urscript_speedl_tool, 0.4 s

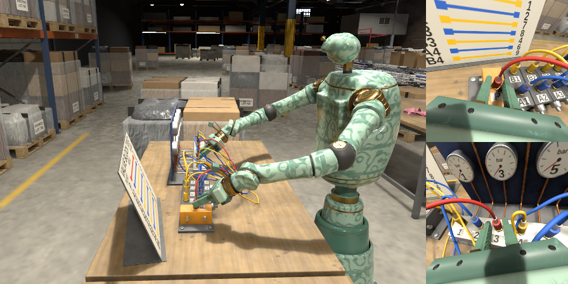R -60 525 1551, -77 56 -32, -38 0 92, 24. L -47 525 1052, -80 55 24, 28 -1 96, 24. Base. Camera 610, 0 28 96, 100 -1 0

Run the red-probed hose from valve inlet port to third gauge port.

speedl(in_tool([0.014, 0.000, -0.071, 0.00, 0.00, 0.00]), a=5) # right
rq_move(199) # right
speedl(in_tool([0.018, 0.001, -0.069, 0.00, 0.00, 0.00]), a=5) # left
rq_move(199) # left
set_base([0.000, 0.000, 0.000])
